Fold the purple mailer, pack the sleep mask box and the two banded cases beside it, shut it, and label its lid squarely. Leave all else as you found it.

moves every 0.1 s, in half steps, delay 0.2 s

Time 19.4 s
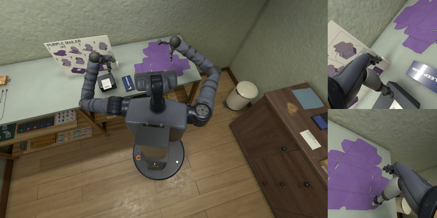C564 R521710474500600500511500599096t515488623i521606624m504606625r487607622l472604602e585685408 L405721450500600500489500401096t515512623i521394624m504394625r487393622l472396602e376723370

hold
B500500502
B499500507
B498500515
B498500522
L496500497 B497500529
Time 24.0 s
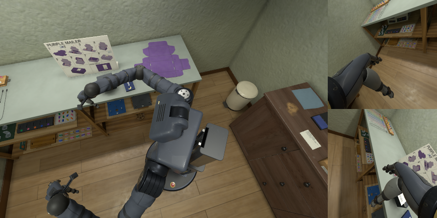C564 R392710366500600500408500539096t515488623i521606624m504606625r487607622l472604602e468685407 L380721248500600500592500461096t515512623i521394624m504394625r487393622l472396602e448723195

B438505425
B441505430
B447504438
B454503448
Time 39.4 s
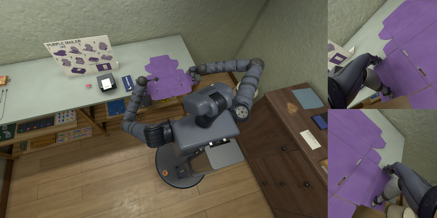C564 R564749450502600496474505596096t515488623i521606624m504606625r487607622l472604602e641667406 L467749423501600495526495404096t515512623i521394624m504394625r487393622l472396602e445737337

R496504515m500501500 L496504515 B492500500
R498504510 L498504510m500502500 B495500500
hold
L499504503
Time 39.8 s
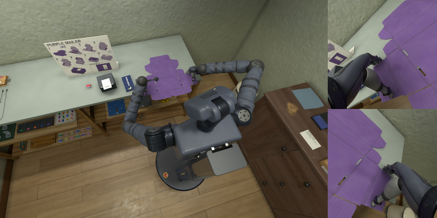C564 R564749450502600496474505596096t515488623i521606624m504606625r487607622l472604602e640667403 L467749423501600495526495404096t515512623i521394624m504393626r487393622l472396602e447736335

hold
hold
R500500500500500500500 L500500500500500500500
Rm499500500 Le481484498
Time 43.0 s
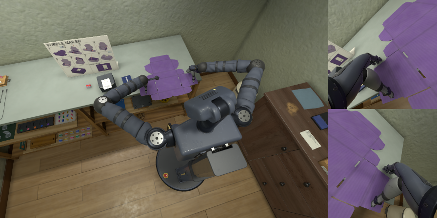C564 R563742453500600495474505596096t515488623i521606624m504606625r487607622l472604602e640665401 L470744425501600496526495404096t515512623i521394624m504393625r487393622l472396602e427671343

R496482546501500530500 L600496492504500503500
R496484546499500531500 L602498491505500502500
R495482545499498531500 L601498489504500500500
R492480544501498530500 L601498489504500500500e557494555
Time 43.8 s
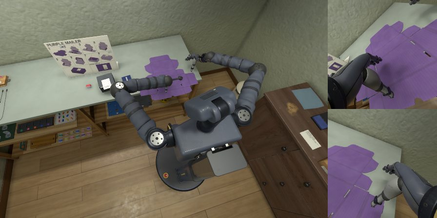C564 R558733471460592494472494596096t515488623i521606624m504606625r487607622l472604602e645671400 L510741423500600502526502404096t515512623i521394624m504393625r487393622l472396602e445669362

R493482545501500530500 L580506491505500502500
R494486543501498530500 L558516492507500501500
R494498529499498529500 L531528496507500501500
R495512518494498529500 L508538498507500501500
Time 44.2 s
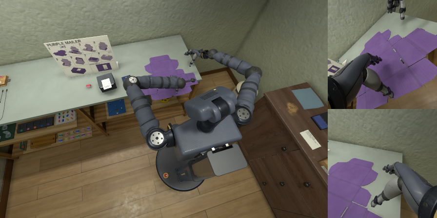C564 R556729481440580493473488596096t515488623i521606624m504606625r487607622l472604602e644680401 L529741421498600505526506404096t515512623i521394624m504393625r487393622l472396602e460669372

R498520510494496529500 L499542498507500501500
R500524504494496529500 L499540498508500503500
R500526504492496530500 L501528497515500504500e514514507
R498526505492496530500 L500516496523500507500e514512507
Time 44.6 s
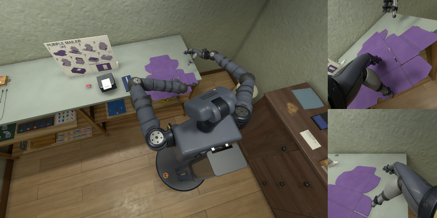C564 R555731484425565489474486596096t515488623i521606624m504606625r487607622l472604602e642694401 L531749421497599511526511404096t515512623i521394624m504393625r487393622l472396602e465675375

R498526505493496528500 L499516494526502508500e510532506
R498526505493496528500 L500516496528500507500
R498526505492496530500e455560493 L500516496530500508500e513544505
R491526504491496528500e446556494 L501514497530500508500e512552501
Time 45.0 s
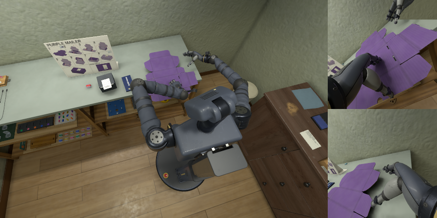C564 R554736485413546483474486595096t515488623i521606624m504606625r487607622l472604602e637708399 L531752421492596528525529408096t515513623i521394624m504393625r487393622l472396602e468679376

R459520497494498516500e448542498 L499512498528500507500m500501501e508556498
R423508492498500505500 L499510498525500506500e509552496
R408504488 L499508498517500503500e505532497
R411506489 Lt501499500e502510499
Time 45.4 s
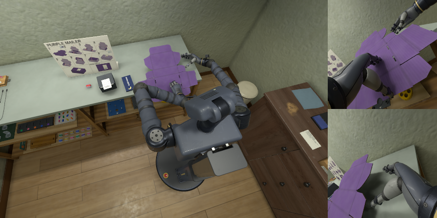C564 R548740485407531479474486596096t515488623i521606624m504606625r487607622l472604602e627719398 L531754421487587548522550416096t515513623i521394624m504393625r487393622l472396602e470690377

R423508492 L500500500501500502500m499501500
R440508495 L498500501498500501500
R465504497 L499496503485500496500e479504492
L497492504470500492500m500500499
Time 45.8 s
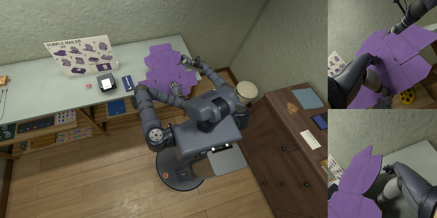C564 R530741483407530479474486596096t515488623i521606624m504606625r487607622l472604602e617721400 L531755421486584552522554419096t515512623i521394624m504394626r487393622l472396602e471693376

L495492504464500490500m501500500
L496494506464500490500
L499498507465500492500m500500501
L497502508465500492500
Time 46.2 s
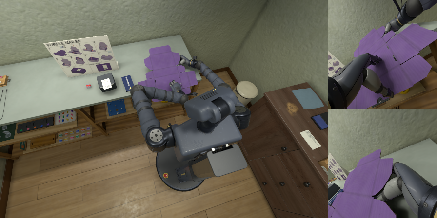C564 R527741483407531479474486596096t514488623i521606624m504606625r487607622l472604602e614721400 L531753420491593534524536410096t516512623i521394624m504394624r487393622l472396602e466692375

L497506508464500490500e485484496
Rt503498499 L494512507464500490500m501500502
L495522504472500493500
R501500502t504496499 L496532502
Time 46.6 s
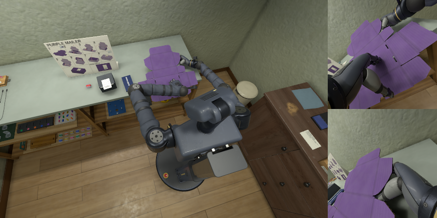C564 R527741482407531479474486596096t513490623i521606624m504606625r487607622l472604602e614721400 L532750421496599514526515405096t516512623i521394624m503394624r487393622l472396602e463688374

R503498492495500494500
R505494482490500487500t504494499 Lm502499503
R505488473490502483500t505494498
R503486470491502480500 Lm502499504
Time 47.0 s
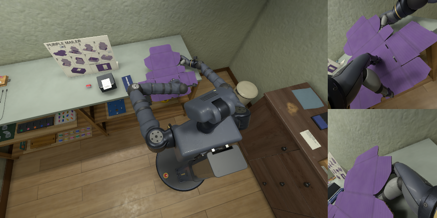C564 R528741481408533479474488596096t513490624i521606624m504606625r487607622l472604602e616721400 L532749421497599511526511404096t516512623i521394624m503394624r487393622l472396602e462687374

R502488466493500477500t506494498
R501492464495500476500 L495540503487502495500
R498496463502502477500t505493498 L496550500497502499500m503496504
R495500462509502478500t505493498e536422510 L496558497509502505500
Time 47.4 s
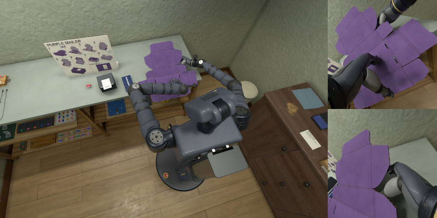C564 R530738474414546478474497596096t514490623i521606624m504606625r487607622l472604602e628712401 L532748421496599513526513405096t516512623i521394624m503397624r487393622l472396602e463687374

R493504466512500479500e523410511 L496564497514502507500t500501500m503493503
R494508469510500480500t504492497 L496564502515502504500m503492502
R495512480509502482500e493400517 L494562505508502503500m504492502e501530497
R497512488507502486500e488424512 L493556512501502502500
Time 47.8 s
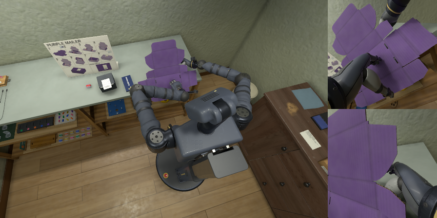C564 R530737466422560483474493596096t516489623i521606624m504606625r487607622l472604602e635696404 L532751420490594534525535410096t516512623i521394624m503396625r487393622l472396602e465690375

R496510491505500487500e499476503 L491550518500502500500m504491502e496516497
R497514493506502484500e513524494 L491546518498502501500m504489501e498518496
R498518496507504481500e513540494 L492542520491502500500m504487501
R498522496508504479500t500496499e508536494 L491536522m504485500
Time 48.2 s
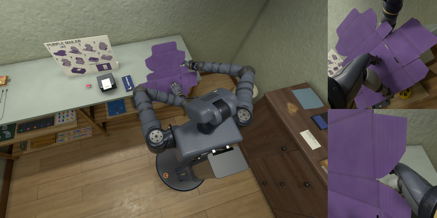C564 R530738461428568486473491596096t519486622i521606624m504606625r487607622l472604602e635682405 L532754418487587548523550416096t516513623i521394624m504400626r487393622l472396602e469695375

R495524494507504481500t499497499e503528496 Lm505484499
R493524494505504487500t497497498 Lm505482499
R492524497503502492500 Lm505480498
Rt498497498 Lm505479497
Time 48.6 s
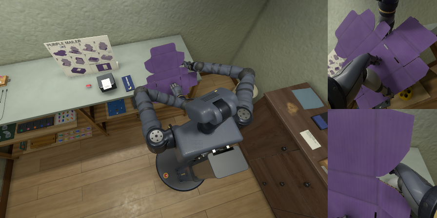C564 R532739459438578491473490596096t518487623i521606624m504606625r487607622l472604602e637686405 L532755418486586549523551417096t516513623i521394624m503402627r487393622l472396602e470696375

Lm505478497
Rt499497499 Lm506476496
Rt499496498 Lm506475496
Lm506474495
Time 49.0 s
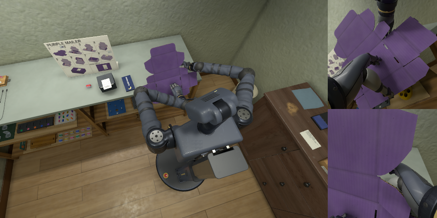C564 R532740459439579491473490596096t514485621i521606624m504606625r487607622l472604602e636685405 L532756418487586549523550417096t516513623i521393624m504401626r487393622l472396602e470696375

hold
Rt501498499 Lm506473494
Lm507472493
Rt502499499 Lm507471493
Li500502501
Li500503501m507471493
Rt502498500 Li500504501
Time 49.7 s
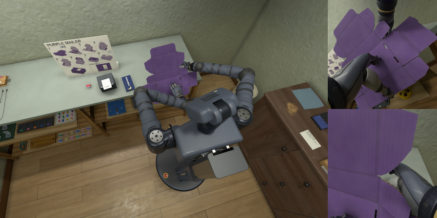C564 R532740459439579491473490596096t514485621i521606624m504606625r487607622l472604602e636685405 L532756418487586548523550417096t516513623i521392623m504399625r487393622l472396602e470697375

Lm507470492
Li500505502
Lm507470492
Li500506502
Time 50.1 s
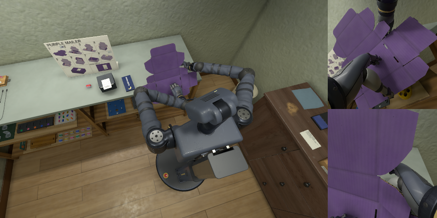C564 R532740459439579491473490596096t515486621i521606624m504606625r487607622l472604602e636686405 L532756418487586549523550417096t516513623i521392623m504399625r487393622l472396602e470697375

Li500507502
Lm506470492
Li500508503
Li500508503m506470492
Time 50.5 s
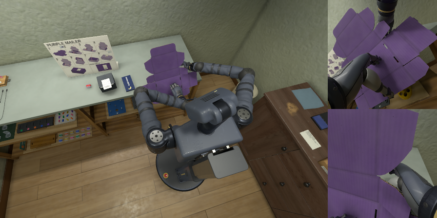C564 R532740459439579491473490596096t515487622i521606624m504606625r487607622l472604602e636686405 L532756418487586549524550417096t516513623i521392623m504398625r487393622l472396602e470697375

Lm506470492
Li500507502
hold
Li500502500m505470492
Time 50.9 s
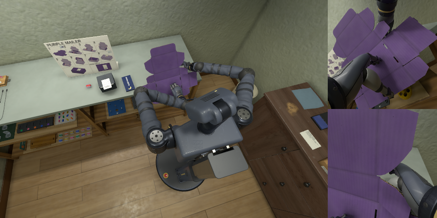C564 R532740459439579491473490596096t515487622i521606624m504606625r487607622l472604602e636686405 L532756418487586548523550417096t516513623i521397625m505397624r487393622l472396602e470697375

Li500502500
R489514505501502502500 Li500501500
R489510510499502507500 Li500503501
R488506517496500515500 Lm505471492
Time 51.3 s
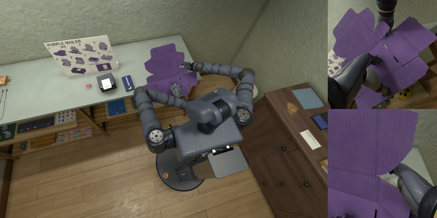C564 R532740459439579491473490596096t515487622i521606624m504606625r487607622l472604602e636686405 L533756418487587548523550417096t516513623i521397625m505397624r487393622l472396602e470697375

R490502525491498522500 Li500502501
R480506518487496524500e475466512 L488524530486502498500
R476512509489496519500e450432520 L488520530480502496500m504472493e484496494
R491510518493500512500t502499499e433406517 L487518528476502496500e480488494
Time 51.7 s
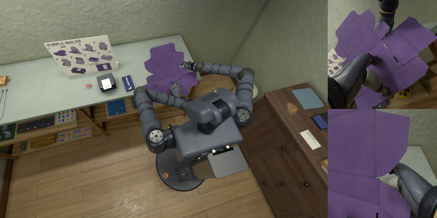C564 R530739460432572487473491596096t515484621i521606624m504606625r487607622l472604602e636685405 L532756418487587548523550417096t516513623i521397625m505397624r487393622l472396602e470697375

R508500536497504508500e439420507 L487518528476502496500i500502500e482486495
R512496548499506507500t503497499 L486518531476502496500e480486496
R511500537496504506500 L488520530476500496500m504473494
R507506528493502508500e495506503 L490518529473500495500i500505501
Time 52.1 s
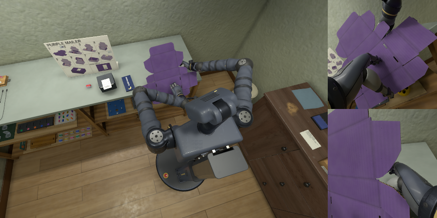C564 R529738461424563482472493596096t515485620i521606624m504606625r487607622l472604602e623667408 L532755417489590543524545414096t516513623i521397625m505397624r487393622l472396602e469695375

R502508532490500511500e489514505 L487516528463502493500i500506502
R500510538487500515500e481518507 L486512531455502488500i500507502
R498512538487500515500e478518506 L486512531450500488500i500508502
R498514534488500512500e483522506 L488516530453500489500i500506501
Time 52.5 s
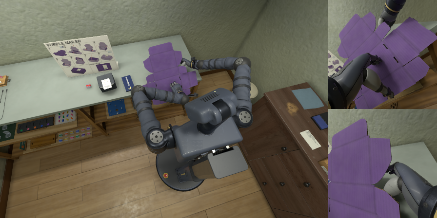C564 R530737467419556481474495596096t515486621i521606624m504606625r487607622l472604602e620667409 L533753418491594532525533409096t516513623i521398625m504398624r487393622l472396602e466692375

R498512532494500510500t504497499e489524505 L488524526466502494500i500504500m503471493
R497510530496500511500e494530505 L490532520479502497500i501503501m503470493
R496512529500500513500e497538504 Lr500497499
R496514529502500513500e495542503 Li501504501m502469493e494512496
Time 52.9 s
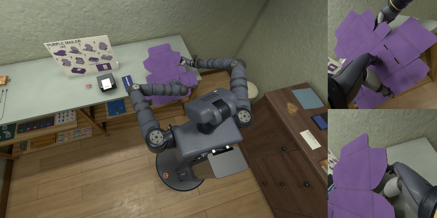C564 R530738472414547478474498596096t514486621i521606624m504606625r487607622l472604602e616673410 L532750419497599512527512404096t516513623i520402626m505400625r487395622l472396602e463687374

R495516531502500514500e490544502 Lr500499500e494512496
R494518529502500513500e487544502 L490534516m502469492
R496516520499500507500 Lm502468492r500501500
Lr500501500
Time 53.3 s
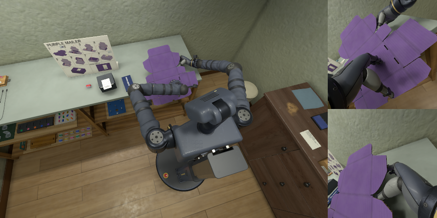C564 R529738477410538478474493596096t514485621i521606624m504606625r487607622l472604602e615682411 L532750419497599511527511404096t516513623i520402626m505400625r487392621l472396602e463687374

R500506509 Lm501468492
hold
Li501504501
hold
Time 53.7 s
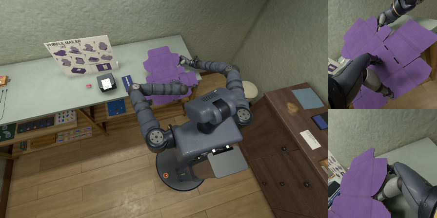C564 R529739478409535478474491596096t514484620i521606624m504606625r487607622l472604602e614685411 L532750419497599511526511404096t516513623i521403626m505400624r487393621l472396602e463687374

Li501505501m501467491
Lm500467491
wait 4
Li500504501
Li500504501
hold
Lm500469492
hold
Li500503500
Li500502500m500470492
hold
hold
Lm501471493
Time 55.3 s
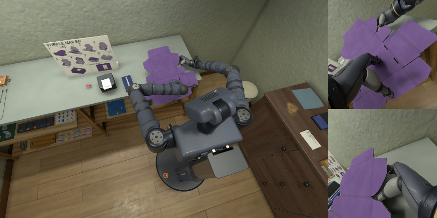C564 R529739478409535478474491596096t515484621i521606624m504606625r487607622l472604602e614685411 L533750419497599511526511404096t516513623i521406627m504397624r487393621l472396602e463687374

Lm501472493
Li499500500
Lm501472494
Lm501473494
hold
hold
Lm501474495
hold
hold
Li499499500
Lm501475495
Lm502475496
hold
Li500498499m502476496
hold
Li500497499
hold
hold
Li499499500m501476496
Li499500501m501477497
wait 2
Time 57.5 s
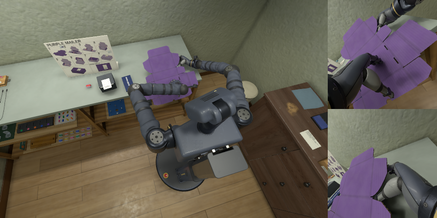C564 R529740478409535478474491596096t514484621i521606624m504606625r487607622l472604602e614685411 L532750419497599511526511404096t516513623i521404626m504397624r487393621l472396602e463687374

hold
Li500498499
Li500496499
hold
Li500495499
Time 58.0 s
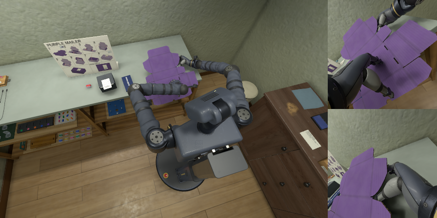C564 R529740478409535478474491596096t514484621i521606624m504606625r487607622l472604602e614685411 L532750419497599511526511404096t516513623i520405627m504398624r487393621l472396602e463687374

hold
Li501495498
Li501494498
Li501494498
hold
Li500497500
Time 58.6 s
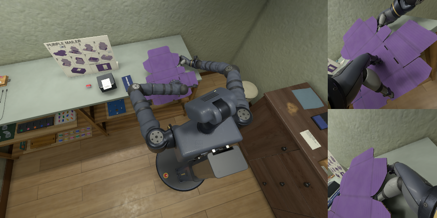C564 R529740478409535478474491596096t514484621i521606624m504606625r487607622l472604602e614685411 L532750419497599511526511404096t516513623i521401626m504398624r487393621l472396602e463687374

Li500497500
Li500497499
hold
hold
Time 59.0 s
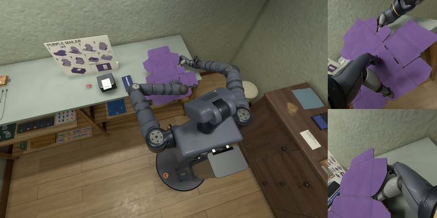C564 R529740478409535478474491596096t514484621i521606624m504606625r487607622l472604602e614685411 L532750419497599511526511404096t516513623i521396625m504398624r487393621l472396602e463687374

Li500497499
hold
Lm500477497
hold
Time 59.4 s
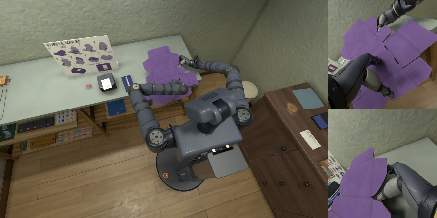C564 R529740478409535478474491596096t514484621i521606624m504606625r487607622l472604602e614685411 L532750419497599511526511404096t516513623i521397625m504398624r487393621l472396602e463687374

hold
hold
Lm500476497
hold
hold
hold
hold
hold
hold
Lm500475496
hold
hold
hold
hold
Lm501475496
hold
hold
hold
hold
hold
hold
Lm500474495
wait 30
R495510504499500503500
R493514499502498508500
R488516499503498507500e507530497 L489530514
R484514503504500505500 L492524511m501475496
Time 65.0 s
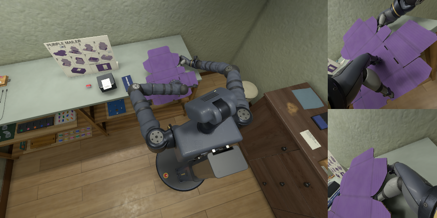C564 R528740478408534479474491596096t514484621i521606624m504606625r487607622l472604602e614686410 L532750419497599511526511404096t516513623i521395625m504398624r487393621l472396602e463687374

R488510503504500503500 L500518496496492495500
R490508502 L508514480505486497500m501475495
L501514473513490500500
L489510472520496504500m500493498
